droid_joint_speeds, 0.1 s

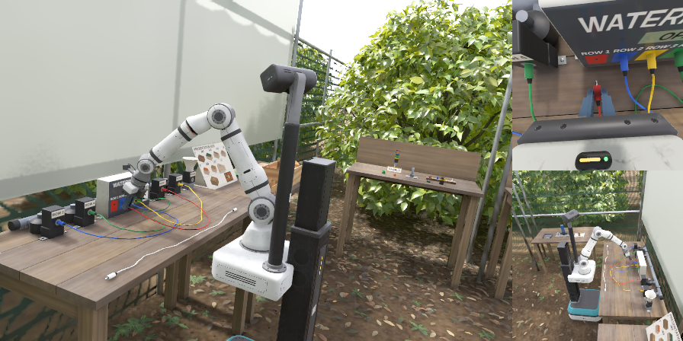R joints -19 25 109 -18 22 30, 624 171 71, 43 3 -90, 7 -100 0, 13. Torso joints 437. Base. Camera -535 1355 620, 42 -88 -21, -89 -45 11

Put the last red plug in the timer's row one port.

[0.02, 0.04, -0.06, 0.03, 0.00, -0.05, 1.00, 0.000, 0.000, 0.000, 0.00]
